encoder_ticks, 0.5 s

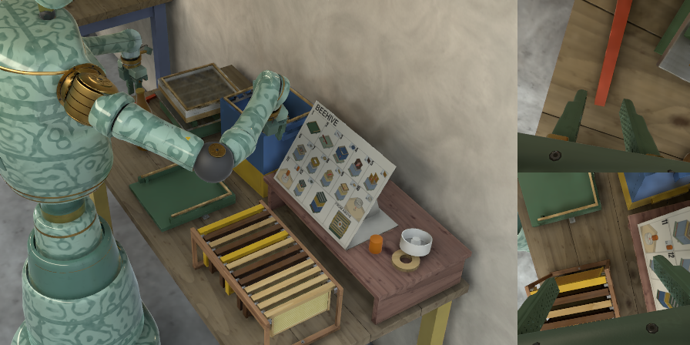R joints 64 54 -59 98 119 -107 -18, 479 -274 333, -1 26 -96, 100 -1 -1, 110. L joints 27 33 -10 52 62 -90 23, 436 490 58, 0 0 -100, 18 -98 0, 39. Torso joints 372. Base. Camera -416 -1767 1664, 40 66 -64, 86 -51 0
2778,2666,1381,3159,3406,834,1845,110,2351,2429,1939,2644,2759,1030,2310,39,372,0,0,2048

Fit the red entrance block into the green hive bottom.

2777,2666,1381,3158,3406,835,1844,110,2421,2386,1908,2446,2699,1180,2195,39,372,0,0,2048
